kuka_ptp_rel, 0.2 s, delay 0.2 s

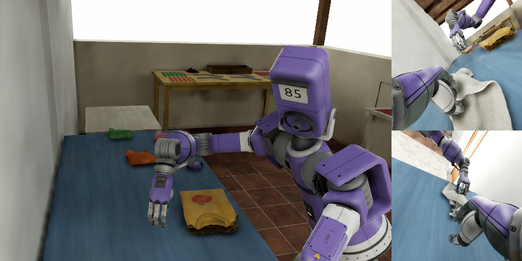R joints 95 46 -58 108 83 -71 -10, 506 -87 932, 0 0 -100, 42 91 0, 32, tips 15 23 124, 21 70 126, 4 70 125, -12 71 121. L joints 93 40 -68 52 136 -70 -91, 602 168 842, 6 -44 -90, -12 89 -44, 30, tips 15 -24 125, 21 -69 126, 4 -70 125, -13 -70 121. Torso joints 374. Base. Camera 696 855 1560, -27 -91 -32, -96 27 5

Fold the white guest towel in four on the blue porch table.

R: GRIP(32.0)
L: PTP_REL {A1 0.86, A2 -0.68, A3 -0.83, A4 -0.44, A5 -1.40, A6 -0.82, A7 0.15}
L: GRIP(25.0)
L: SET_thumb({thumb_x -0.2, thumb_y -5.4, thumb_z -0.3})
L: SET_index({index_x 0.0, index_y 4.1, index_z 0.2})
L: SET_middle({middle_x 0.0, middle_y 2.1, middle_z 0.0})
L: SET_ring({ring_x 0.0, ring_y 4.1, ring_z 0.0})
